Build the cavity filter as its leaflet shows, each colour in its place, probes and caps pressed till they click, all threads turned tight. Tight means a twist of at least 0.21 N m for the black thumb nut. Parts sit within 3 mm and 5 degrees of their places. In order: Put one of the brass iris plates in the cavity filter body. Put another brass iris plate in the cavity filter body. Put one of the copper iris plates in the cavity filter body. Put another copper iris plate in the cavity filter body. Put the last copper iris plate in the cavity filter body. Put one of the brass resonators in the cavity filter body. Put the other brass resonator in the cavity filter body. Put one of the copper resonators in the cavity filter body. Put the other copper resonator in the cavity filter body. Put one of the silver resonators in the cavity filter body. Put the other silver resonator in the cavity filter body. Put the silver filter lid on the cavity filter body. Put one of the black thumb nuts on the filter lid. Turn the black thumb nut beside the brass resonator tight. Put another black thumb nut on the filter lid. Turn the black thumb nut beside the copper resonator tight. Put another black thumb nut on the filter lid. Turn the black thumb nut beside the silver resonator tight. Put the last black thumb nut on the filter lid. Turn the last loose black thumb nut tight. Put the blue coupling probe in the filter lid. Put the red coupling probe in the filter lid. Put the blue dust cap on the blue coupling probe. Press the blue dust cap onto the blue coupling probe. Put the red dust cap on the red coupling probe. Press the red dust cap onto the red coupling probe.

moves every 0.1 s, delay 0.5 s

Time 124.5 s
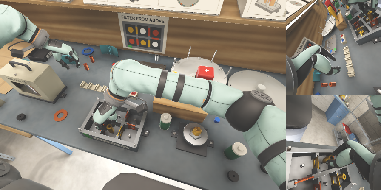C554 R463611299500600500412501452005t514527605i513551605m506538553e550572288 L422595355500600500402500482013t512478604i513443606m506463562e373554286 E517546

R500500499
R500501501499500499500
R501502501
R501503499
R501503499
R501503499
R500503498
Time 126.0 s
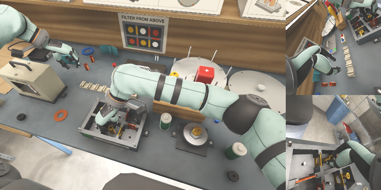C554 R463616300502600499412501452005t514527605i513551605m506538553e549575287 L422595355500600500402500482013t512478604i513443606m506463562e373555286 E517546

hold
hold
R501498499
Rt500512496
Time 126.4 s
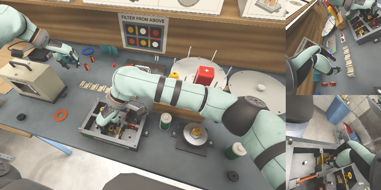C553 R463617300501600499412501452005t514527605i513551605m506538553e549576287 L422595355500600500402500482013t512478604i513443606m506463562e373555286 E517546

hold
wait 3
R500499499t501506498i501494498
Rt501500500i500499500
Rt500499500i500501500
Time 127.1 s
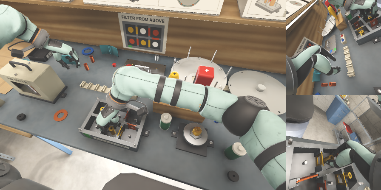C553 R463617300502600499412501452005t513528605i513552605m506538553e549576287 L422595355500600500402500482013t512478604i513443606m506463562e373555286 E517546

Rt500499500i500502500
Rt500498500i500502500
R501498498t500497500i500503500
R501498498t500496500i500504500
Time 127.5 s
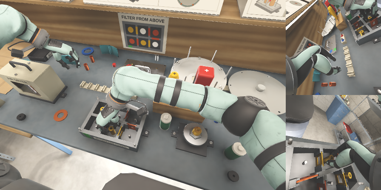C553 R463617300501600499412501452005t513527605i513552605m506538553e549576287 L422595355500600500402500482013t512478604i513443606m506463562e373555286 E517546

Ri500502500m500499503
Rm500500505
Rm500500505
Rm500500505
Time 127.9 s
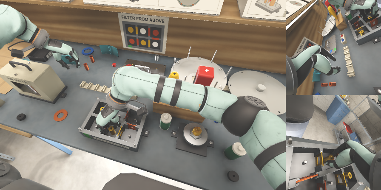C554 R463617300502600499412501452009t513525605i513554605m506538553e549576287 L422595355500600500402500482013t512478604i513443606m506463562e373555286 E517546

Rm500499504
R501493499m500499503
R501486499m500500502
R500483498m500500502
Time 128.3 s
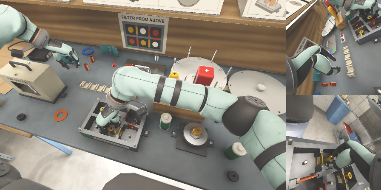C553 R463617300501600499412501452013t513522605i513557605m506537556e549576287 L422595355500600500402500482013t512478604i513443606m506463562e373555286 E517546

R500485498
R501490499t499500500
R501495499
hold
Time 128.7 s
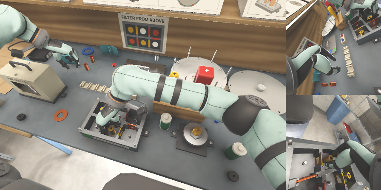C554 R463616300501600499412501452013t513522605i513557606m506536561e549575287 L422595355500600500402500482013t512478604i513443606m506463562e373555286 E517546

hold
R509494490502503497500 L498506507500499500500t501504500i500497499
R519489481503506494500 L496514517
R529486477503509492500 L495520526500498500500t500503500
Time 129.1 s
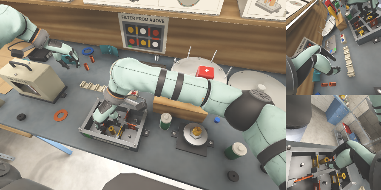C553 R463611300501600499412501452013t513522605i513557606m506536562e550572288 L422595355500600500402500482013t512478604i513443606m506463562e373555286 E517546

R537485476503511492500 L494524533500497500500
R543486479503513493500 L495525537501497501500
R546486484501514495500 L497522537501497501500
R549488491500514497500 L499517533501498501500
R551490497499514500500 L500513528
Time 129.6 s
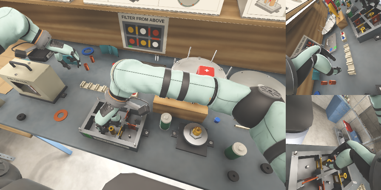C553 R467609296506600502410506456013t512522605i513557606m506536562e555569289 L421598359501600500402501481016t513481604i513441605m506463562e375558289 E517546

R552491502499515503500 L500509520
R552493506499515505500e555504467 L500504511
R551495508499514506500e551508462 L500501504
R551496510500514507500e547507457 L500499500501499501500
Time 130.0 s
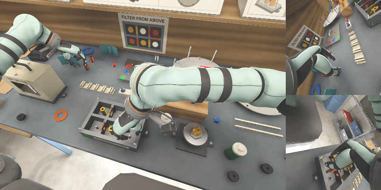C554 R485603287516599504405517475013t512522605i513557606m506536562e572559288 L419610375501600499403501477018t513482604i513440605m506463562e387568301 E517546

R551496511501514507500e543506453
R551497512501514508500
R550498512501514508500
R550499512502514507500
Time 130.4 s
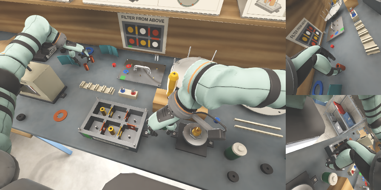C554 R507599288512599500401512496013t512522605i513557606m506536562e596557277 L418614385501600500403501477018t513482604i513440605m506463562e398569309 E517546

R550499511503514506500
R550500510502515505500
R550501510501515503500
R549501510501515501500
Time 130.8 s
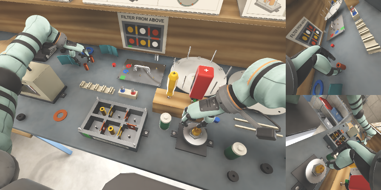C554 R529598294500600500402500518013t512522605i513557606m506536562e616560256 L418615385500600500403500476018t513482604i513440605m506463562e398569310 E517546

R549503509500515499500
R547504508498514496500
R540504507497513494500
R532505506496511494500
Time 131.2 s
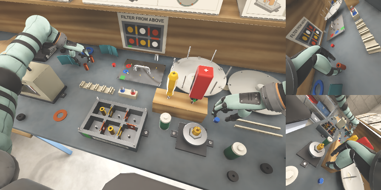C554 R551598299490599504409489539013t512522605i513557606m506536562e625558235 L418615385500600500403500476018t513482604i513440605m506463562e398569310 E517546

R522504504496507495500
R514502502497504496500
R507500501499503498500
R501499499500501499500
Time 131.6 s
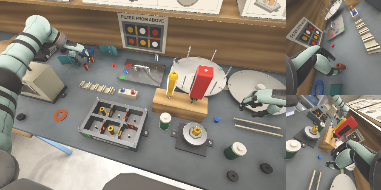C553 R573599304492600505420490559013t512522605i513557606m506536562e627554224 L418615386500600500403500476018t513482604i513440605m506463562e398569310 E517546

hold
hold
hold
hold
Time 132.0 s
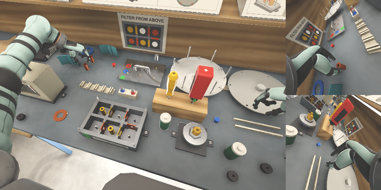C554 R584602306499600500427499569013t512522605i513557606m506536562e627552223 L418615385500600500403500476018t513482604i513440605m506463562e398569310 E517546

hold
R499499499 L499499498
hold
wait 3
L501498499
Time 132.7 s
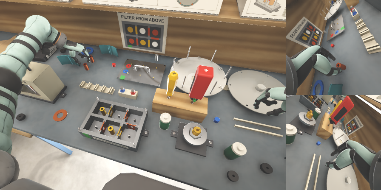C554 R585602306500600500428500569013t512522605i513557606m506536562e627552223 L418615385500600500403500476018t513482604i513440605m506463562e398569310 E517546

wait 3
L499504499
L499510500
L500510500499500500500
L500507500
L500503499
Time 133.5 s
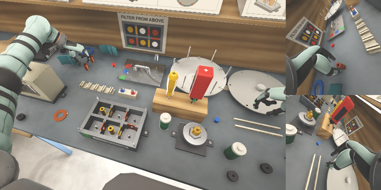C554 R584602306500600500428500569013t512522605i513557606m506536562e627552223 L418615385500600500403500476018t513482604i513440605m506463562e398569310 E517546

L500500498
hold
Lt500497500i500501500
Lt500495500i500503500
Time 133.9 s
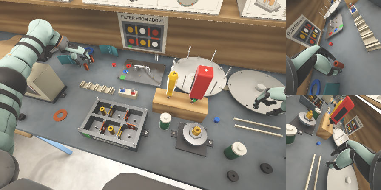C554 R585602306500600500428500569013t512522605i513557606m506536562e627552223 L418619386500600499403500476018t513482604i513440605m506463562e400570311 E517546

Lt500495500
Lt500495500i500503500
Lt500496500i500503500
Lt500497500i500503500
Lt500496500i500503500
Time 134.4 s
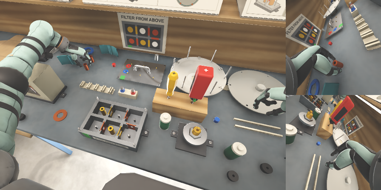C554 R584602306500600500428500569013t512522605i513557606m506536562e627552223 L418620386500600499403500476017t513481604i513440605m506463562e401571312 E517546

Lt500496500i500503500
Lt500496500i500503500
Lt500499500i500501500
Lt500495498i500505499m500501498
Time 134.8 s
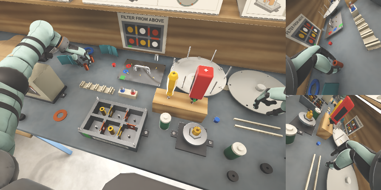C554 R584602306500600500428500569013t512522605i513557606m506536562e627552223 L418620386500600499403500476010t513475604i513443605m506463562e401571312 E517546

Lt501494498m500500497
Lt501493498i501507498
Lm500500497
Lt500494498m500500497
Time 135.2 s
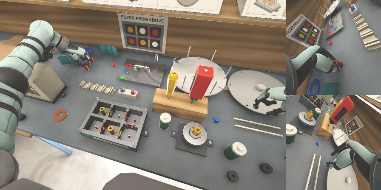C554 R584602306500600500428500569013t512522605i513557606m506536562e627552223 L418620386500600499403500476006t513473605i513445605m506463562e401571312 E517546

hold
Lm500500497
L501497497t500492498i501508498
L502490493501502500500t500490497i501510497m500500498
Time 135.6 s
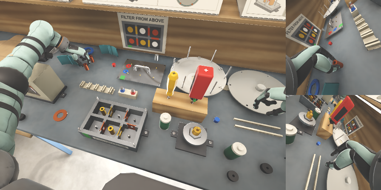C554 R584602306500600500428500569013t512522605i513557606m506536562e627552223 L418620386500600499403500476005t513472604i513446605m506463559e401571312 E517546

L504483487501504499500m500500498
L507477475500506499500t500490497
L511474464500509499500m500499498
R500498499 L515475458500511498500
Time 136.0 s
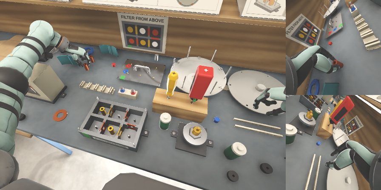C554 R584602306500600500428500569013t512522605i513557606m506536562e627552223 L418620386500600499403500476005t513472604i513446605m506463556e401571312 E517546

L519477456499513498500
L522481456499515499500e482487484
L525486457499517499500
R500499499 L529490459499518499500
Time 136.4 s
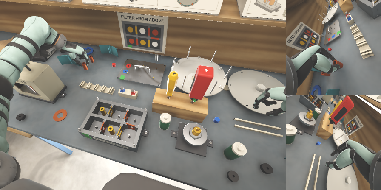C554 R584602306500600500428500569013t512522605i513557606m506536562e627552223 L420612378500600500401500483004t513471604i513447605m506463554e393570306 E517546

L531493461499518499500
L533495463499518499500
L535496465499518500500
L537495466499517500500
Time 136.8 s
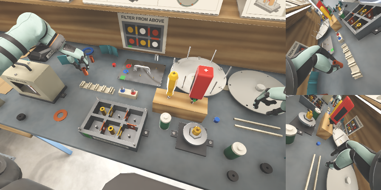C553 R585602307500600500428500569013t512522605i513557606m506536562e627552224 L429604360501600501400501504005t513471604i513447605m506462553e381566296 E517546

L538495467500517500500
L538495468500518500500
L538495468500518500500
L538495469500518500500
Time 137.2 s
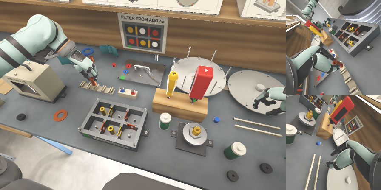C553 R584602307500600500428500569013t512522605i513557606m506536562e627552224 L443602343501600500405501531005t513471604i513447605m506462553e379565294 E517546

L536496470500517500500
L533499472500517500500
L529502475500517499500
L524508479499517499500
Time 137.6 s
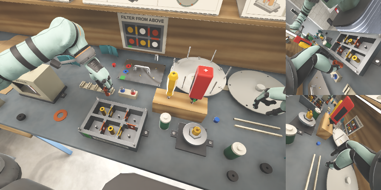C553 R584602307500600500428500569013t512522605i513557606m506536562e627552224 L459601329500600500417500555005t513471604i513447605m506462553e384567299 E517546

L519514483499516500500
L512517489500511499500
L505519494500506499500
L501516497500503500500
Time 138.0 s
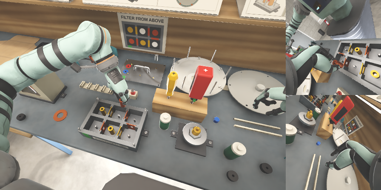C553 R584602307500600500428500569013t512522605i513557606m506536562e627552224 L475600316499600501434499575005t513471604i513447605m506462553e395570308 E517546

L499512499500501500500e503512496
hold
L499500500
hold
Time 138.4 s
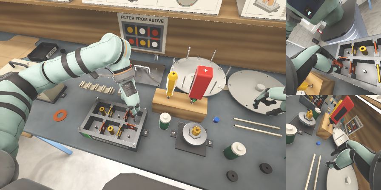C553 R584602307500600500428500569013t512522605i513557606m506536562e627552224 L482608310499600500451500587005t513471604i513447605m506462553e405576312 E517546

hold
hold
L499499499
hold
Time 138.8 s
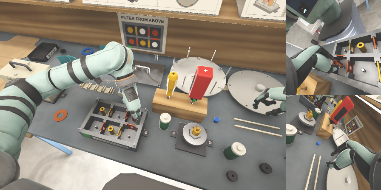C553 R584602307500600500428500569013t512522605i513557606m506536562e627552224 L482612310499600500452500588005t513471604i513447605m506462553e406581311 E517546

L498499499
hold
L499499500
hold
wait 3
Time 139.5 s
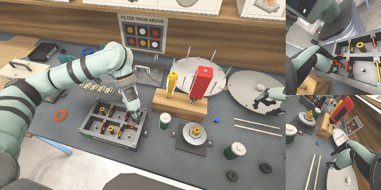C553 R584602307500600500428500569013t512522605i513557606m506536562e627552224 L482613310499600500452500588005t513471604i513447605m506462553e406581311 E517546

hold
L500499499
L500500500498500500500
L500501501
L500503500499500500500
L499503499
L499503499
L499503499
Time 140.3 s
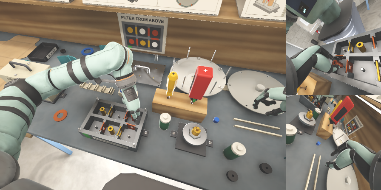C553 R584602307500600500428500569013t512522605i513557606m506536562e627552224 L482613310499600500452500588005t513471604i513447605m506462553e406581311 E517546

L500503499
L500503500
L499503500t499490497i502511497
L499503499
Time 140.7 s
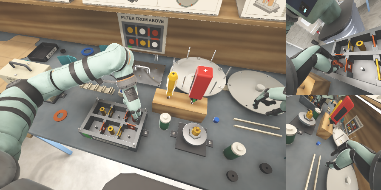C553 R584602307500600500428500569013t512522605i513557606m506536562e627552224 L482614311499600497452502588005t513471604i513447605m506462553e406582311 E517546

L499503499
L499502499
hold
hold
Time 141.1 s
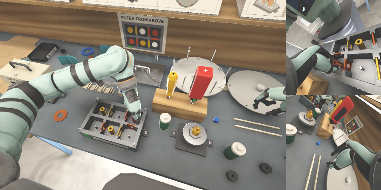C553 R584602307500600500428500569013t512522605i513557606m506536562e627552224 L482617311499600497452502588005t513471604i513447605m506462553e407583310 E517546

Lt501493498i501508498
Lt500497499i500503499
Lt500501500i500499500
Lt500501500i500499500
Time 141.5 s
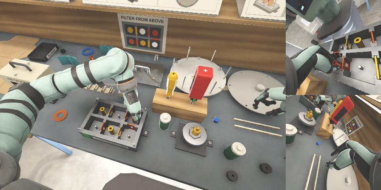C553 R584602307500600500428500569013t512522605i513557606m506536562e627552224 L482618311499600497452502588005t512471604i513447605m506462553e407584310 E517546

Lt500502500i500498500
Lt500502500i500498500
Lt500503500i500498500
hold
Lt501503500m500501504
Lt501503500m500500505
L499496499m500500505
L499489499m500500505
L499483499
L500483499
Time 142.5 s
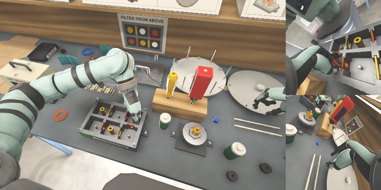C553 R584602307500600500428500569013t512522605i513557606m506536562e627552224 L482618311499600497452502588011t511476604i513443605m506462553e407584310 E517546

L500487499m499500502
L499492499
hold
Lm500500501
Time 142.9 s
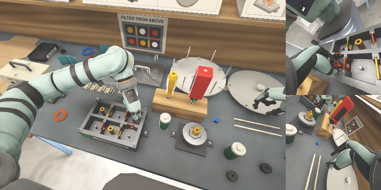C553 R584602307500600500428500569013t512522605i513557606m506536562e627552224 L482615311499600498452502588013t512478604i513443605m506463559e406583310 E517546

hold
L498498501500498500500t501504500i500497500
L493494508502493501500
L487490516504488502500
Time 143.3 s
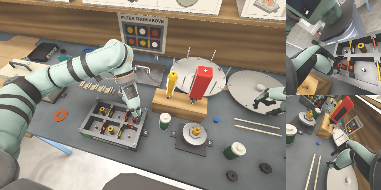C553 R584602307500600500428500569013t512522605i513557606m506536562e627552224 L482611311499600498452502588013t512478604i513443605m505463561e406579312 E517546

L483489522504485503500t500501500
L481490523503483503500
L480491524502482502500
L480492525501482501500e485494492
L480493525501482500500
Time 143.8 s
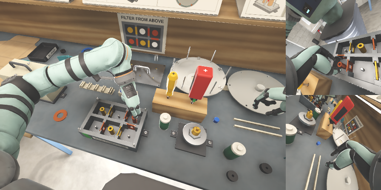C553 R584602307500600500428500569013t512522605i513557606m506536562e627552224 L481610312499600499448500585016t513481604i513441605m505463562e404578311 E517546

L481494524501482499500
L480496525500482498500
L480497525499482498500
L481497525499483498500
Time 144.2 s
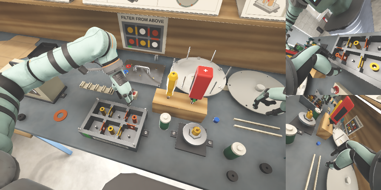C553 R584602307500600500428500569013t512522605i513557606m506536562e627552224 L473606323494600502428495569018t513482604i513440605m505463562e397572309 E517546

L481497525500483497500
L481498525500482496500
L481499525500482496500
L481499525500483496500
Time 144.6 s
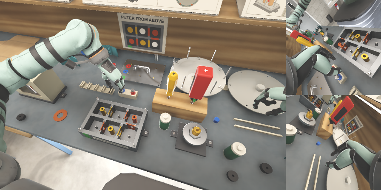C553 R584602307500600500428500569013t512522605i513557606m506536562e627552224 L464604335496600501412496546018t513482604i513440605m505463562e390570304 E517546

L481500525500483496500
L482500525501482496500
L482500525501482496500
L482501525501483496500
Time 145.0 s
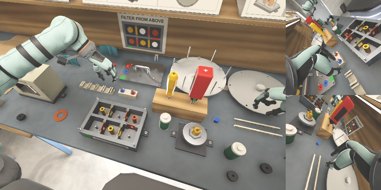C553 R584602307500600500428500569013t512522605i513557606m506536562e627552224 L456603346501600498402501521018t513482604i513440605m505463562e386569301 E517546

L482501526502482496500
L483501526502482497500
L483502526502482498500
L483503526502482499500
